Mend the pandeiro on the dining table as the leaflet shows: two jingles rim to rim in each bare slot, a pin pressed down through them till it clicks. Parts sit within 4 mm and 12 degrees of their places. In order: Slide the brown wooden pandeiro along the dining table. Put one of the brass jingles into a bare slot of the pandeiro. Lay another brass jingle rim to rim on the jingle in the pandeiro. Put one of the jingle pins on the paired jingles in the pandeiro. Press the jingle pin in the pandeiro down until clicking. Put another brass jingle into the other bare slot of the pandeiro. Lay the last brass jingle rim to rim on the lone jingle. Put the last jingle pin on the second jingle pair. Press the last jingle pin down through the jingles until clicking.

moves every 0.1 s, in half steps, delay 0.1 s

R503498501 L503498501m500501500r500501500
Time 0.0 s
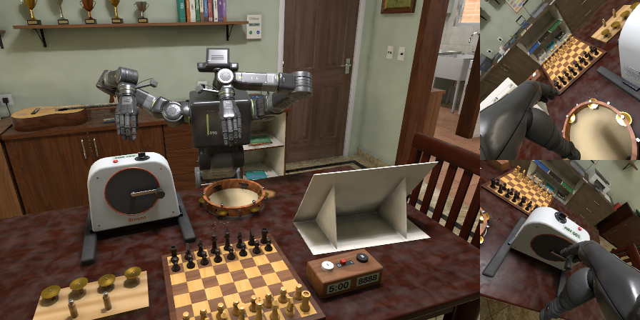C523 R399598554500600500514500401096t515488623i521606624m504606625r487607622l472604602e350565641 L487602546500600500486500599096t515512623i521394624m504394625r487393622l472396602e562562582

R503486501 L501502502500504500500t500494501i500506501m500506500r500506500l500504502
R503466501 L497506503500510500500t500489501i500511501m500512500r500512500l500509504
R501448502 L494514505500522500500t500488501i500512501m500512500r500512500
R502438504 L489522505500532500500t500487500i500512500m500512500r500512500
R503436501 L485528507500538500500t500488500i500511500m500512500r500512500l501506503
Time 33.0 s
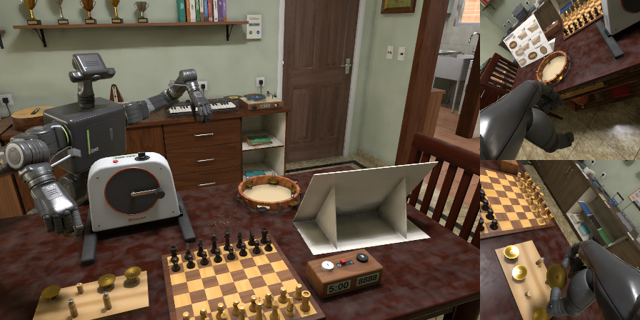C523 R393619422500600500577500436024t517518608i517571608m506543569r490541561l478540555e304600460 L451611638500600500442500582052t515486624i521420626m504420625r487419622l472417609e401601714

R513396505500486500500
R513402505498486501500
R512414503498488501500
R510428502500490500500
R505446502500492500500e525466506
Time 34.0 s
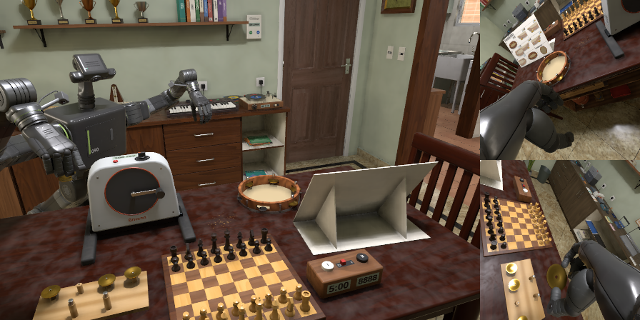C523 R398585424500600500587500451024t516518608i517571608m506543569r490541561l479540556e322585461 L451611638500600500442500582052t515486624i521420626m504420625r487419622l472417609e401601714

B500501499
B501506498
B503512495
B505519492
B507525489
B508531487
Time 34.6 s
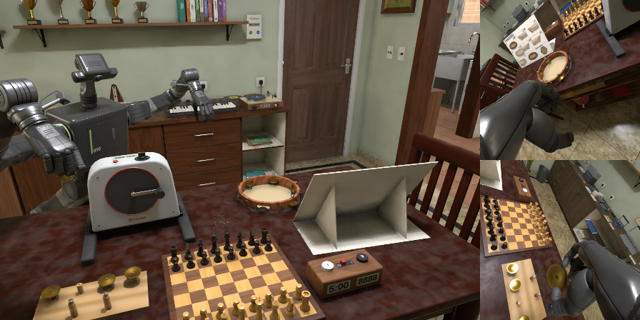C523 R398585426500600501586500450024t516518608i517571608m506543569r490541561l479540556e324585465 L454610639501600500443500582052t515486624i521420626m504420625r487419622l472417609e406601717

B510537484
B512542481
B513547479
B514552477
B515556475
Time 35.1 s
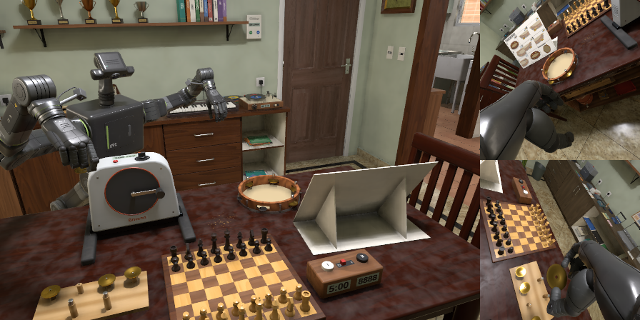C523 R403585437500600500583500444024t516518608i517571608m506543569r490541561l479540556e330585480 L472611646501600500448500586052t515486624i521420626m504420625r487419622l472417609e428601727

B517560473
B518564472
B518565472
B518567470
B519569469
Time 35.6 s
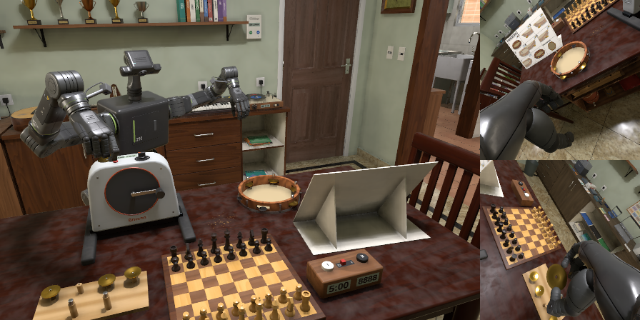C523 R411585454500600500577500436024t516518608i517571608m506543569r490541561l479540556e343585504 L501611655500600500457500590052t515486624i521420626m504420625r487419622l472417609e465601739

B520572468
B521573468
B520571469
B520570469
B520570469
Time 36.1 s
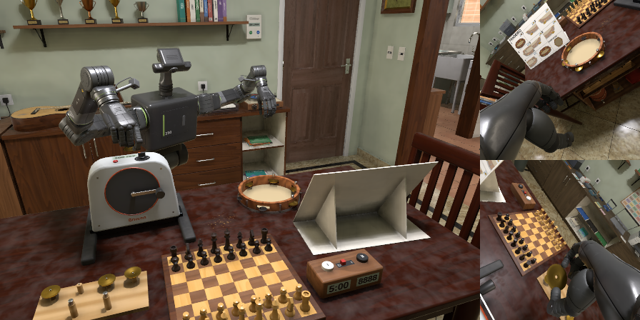C523 R423585472500600500569500428024t516518608i517571608m506543569r490541561l479540556e361585530 L535611662500600500468500595052t515486624i521420626m504420625r487419622l472417609e509601749

B519568470
B518565471
B517562473
B516559474
B515556475
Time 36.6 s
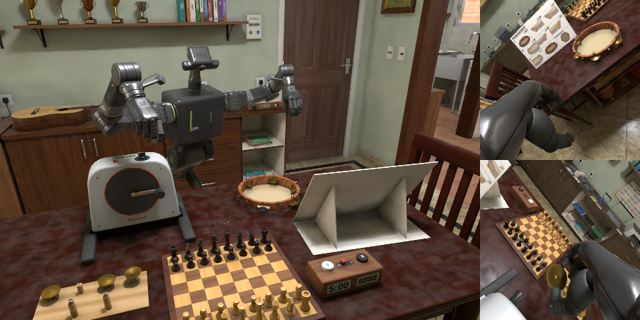C523 R435585488500600500561500421024t516518608i517571608m506543569r490541561l479540556e380585552 L568611664500600500479500598052t515486624i521420626m504420625r487419622l472417609e551601754

B514552477
B513546480
B511541482
B509535484
B508529487
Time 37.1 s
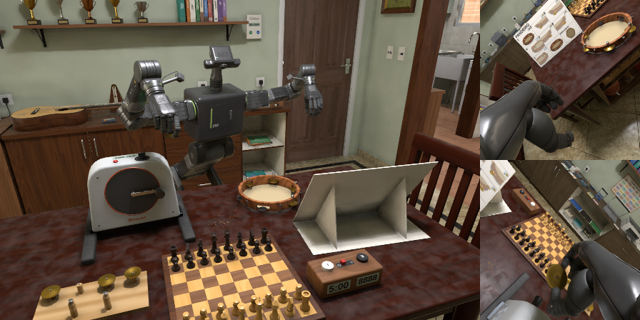C523 R447585500500600500554500416024t516518608i517571608m506543569r490541561l479540556e398585569 L595611663500600500487500599052t515486624i521420626m504420625r487419622l472417609e588601754

R494498501 B507524490
B505518492
B503512495
hold
hold
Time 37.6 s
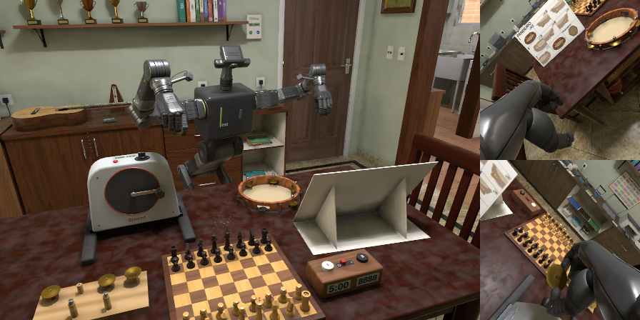C523 R451585503500600500551500414024t516518608i517571608m506543569r490541561l479540556e403585573 L604611663500600500490500600052t515486624i521420626m504420625r487419622l472417609e597601754

hold
hold
hold
hold
R509508511500502500500
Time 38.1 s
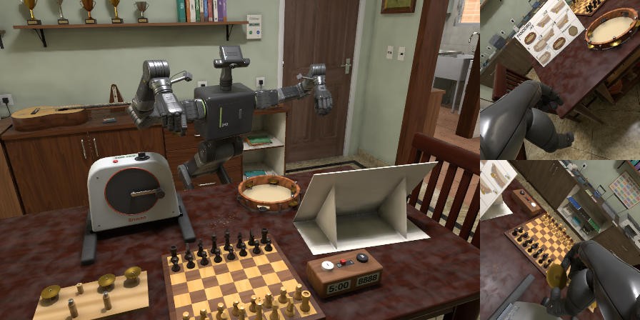C523 R450585503500600500551500414024t516518608i517571608m506543569r490541561l479540556e404585573 L603611663500600500490500600052t515486624i521420626m504420625r487419622l472417609e598601754

R518522521500504500500
R527536532500506500500
R538546542500508500500
R546556550500510500500
R551564556500510500500
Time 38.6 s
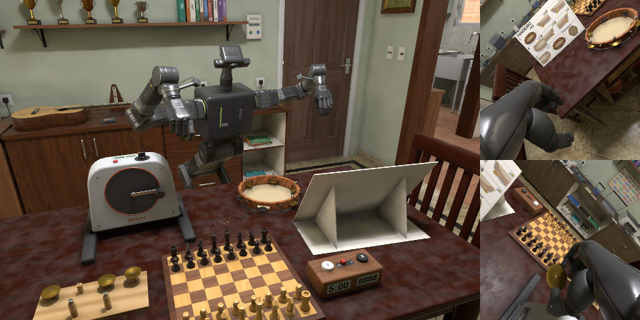C523 R456593509500600500547500412024t516518608i517571608m506543569r490541561l479540556e400590575 L603611663500600500490500600052t515486624i521420626m504420625r487419622l472417609e598601754

R554566557502510499500
R553566555502510499500
R553566555500510500500e495514502
R551568556500510500500
R548570553502510499500
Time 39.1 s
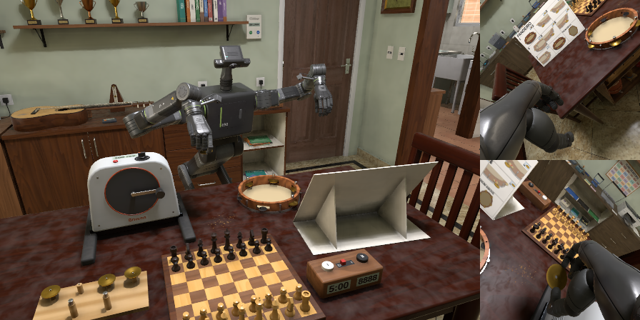C523 R471611524500600500539500408024t516518608i517571608m506543569r490541561l479540556e396596576 L603611663500600500490500600052t515486624i521420626m504420625r487419622l472417609e598601754

R545576548502510499500
R540572541500508500500
R536572537500506500500
R530572533500506500500
R526574530502506499500
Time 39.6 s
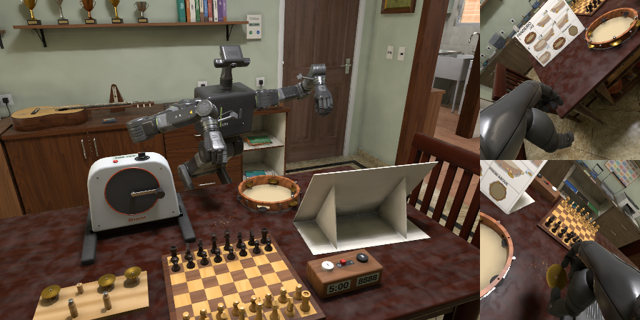C523 R483632537500600500530500405024t516518608i517571608m506543569r490541561l479540556e400604574 L603611663500600500490500600052t515486624i521420626m504420625r487419622l472417609e597601754

R524576524502506499500e515524493
R521576522500506500500e513524494
R517568519e511524495
R514556516499502498500
R508544514499504498500
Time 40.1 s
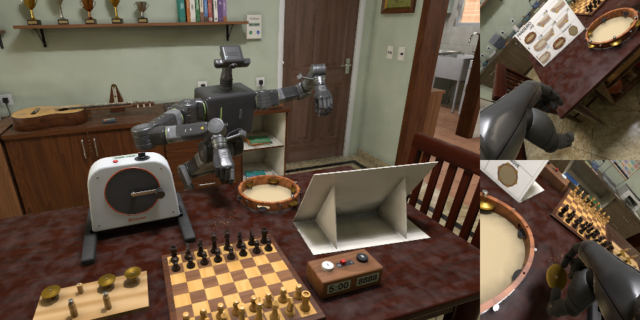C523 R489650542500600500526500404024t516518608i517571608m506543569r490541561l479540556e403609572 L603611663500600500490500600052t515486624i521420626m504420625r487419622l472417609e598601754

R507532510
R502516505
hold
hold
hold
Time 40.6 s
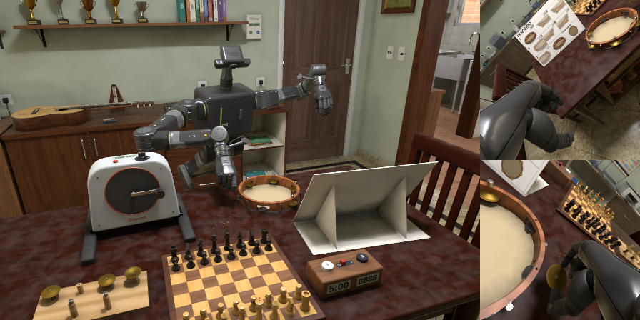C523 R490657544500600500525500403024t516518608i517571608m506543569r490541561l479540556e404612572 L603611663500600500490500600052t515486624i521420626m504420625r487419622l472417609e598601754

hold
hold
R497498499
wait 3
R498514501
R499530498
R499538498501500502500
R500536500
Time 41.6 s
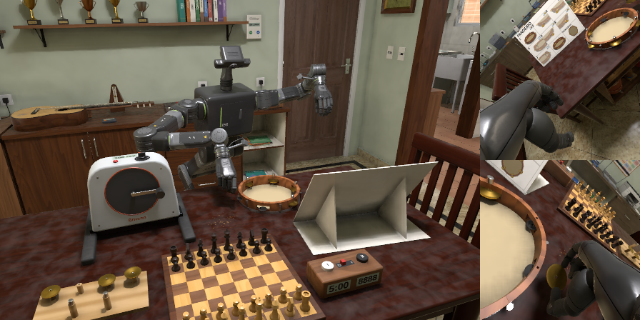C523 R490660544500600500525500403024t516518608i517571608m506543569r490541561l479540556e404614572 L603611663500600500490500600052t515486624i521420626m504420625r487419622l472417609e598601754

R501532502
R501526502
R501514502
hold
hold
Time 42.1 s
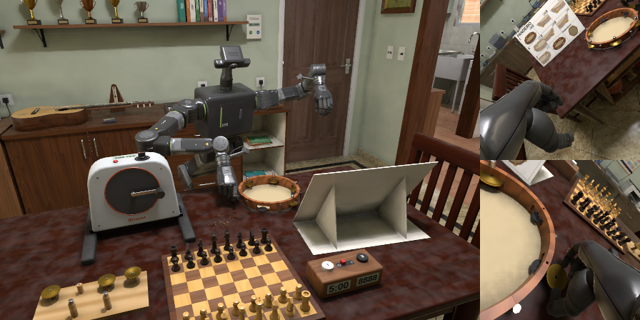C523 R491668544499600500525500403024t516518608i517571608m506543569r490541561l479540556e405617573 L603611663500600500490500600052t515486624i521420626m504420625r487419622l472417609e598601754

hold
R504498500499498498500
R510498502
R514498502
R515496504
R515496504
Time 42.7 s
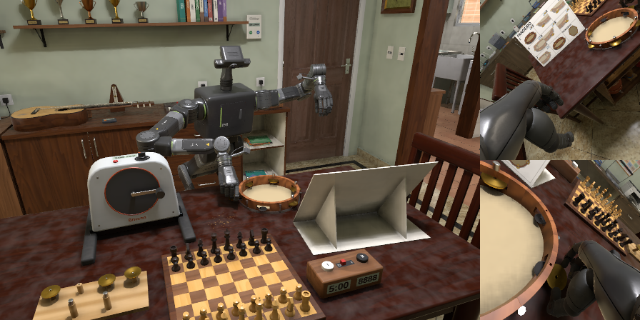C523 R493668544500600500526500403024t516518608i517571608m506543569r490541561l479540556e406618572 L603611663500600500490500600052t515486624i521420626m504420625r487419622l472417609e598601754

R515498504e516496493
R515500504
R513500505
R508502503
R503504503
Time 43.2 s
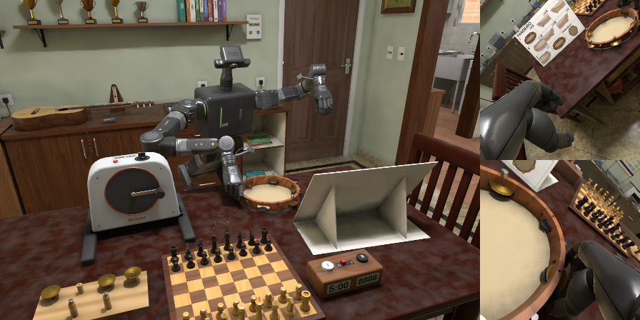C523 R497668546500600500525500403024t516518608i517571608m506543569r490541561l479540556e411618571 L603611663500600500490500600052t515486624i521420626m504420625r487419622l472417609e598601754

hold
hold
hold
Rt500501500i501497499
Rt501500500i500499500
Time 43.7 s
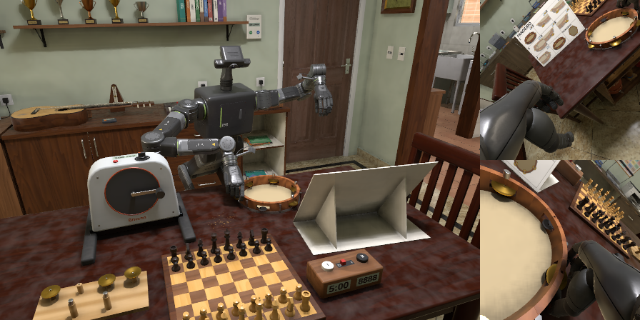C523 R498669546500600500525500403024t516518608i517571608m506543569r490541561l479540556e411618570 L603611663500600500490500600052t515486624i521420626m504420625r487419622l472417609e598601754

Rt500499500i500501500
Rt499498500i499502500
Rt499497500i500503500
Rt500496500i500503500
Ri499506499m500500502r500500502l500500502
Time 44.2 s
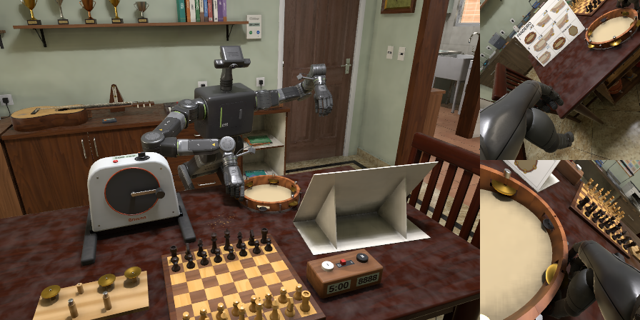C523 R498669546500600500525500403027t515517608i517573608m506543569r490541561l479540556e411618570 L603611663500600500490500600052t515486624i521420626m504420625r487419622l472417609e598601754

Rt500500499i499506499m500500504r500499503
R493498499i499503500m500500504
R482498495m500500503r500499503l500500502
R473498493i500499500m500500502
R471498493
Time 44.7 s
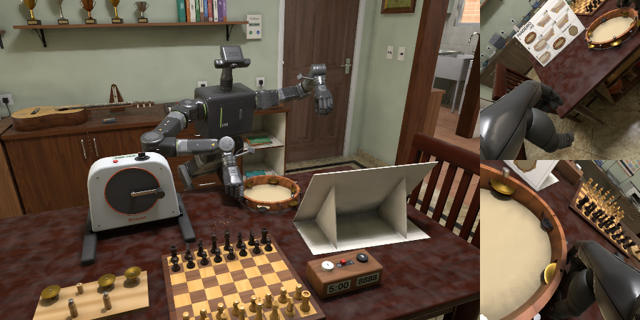C523 R496669545500600500525500403031t515515607i516579608m506543573r490540564l479540558e410618571 L603611663500600500490500600052t515486624i521420626m504420625r487419622l472417609e598601754

R473500494t501505499i501494500l500499501
R481502496t502511499i502489500
R486506498t500502500i500498500
R490508498t500502499i500498499m500500497r500500498l500501498
R493506499t501500500i500496500m500500501r500500501l501500500
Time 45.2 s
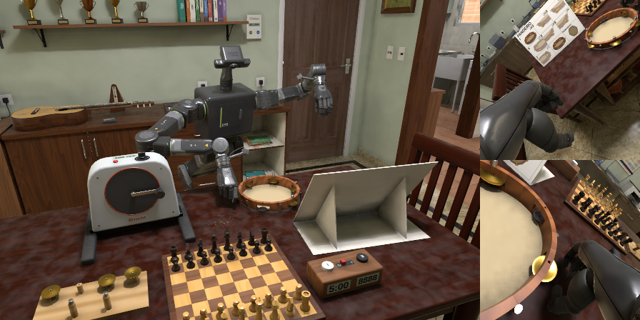C523 R491670544500600500525500403020t517523606i517571608m506543574r490540566l479539560e404617573 L603611663500600500490500600052t515486624i521420626m504420625r487419622l472417609e598601754

R497502499t501502500i501495500m500500501l500500501
Rt500503500i500496500
Rt500503500i500500501
Ri500498499m500500499r500500499l500500499
Rt500501500i500499500m500501500l501500500
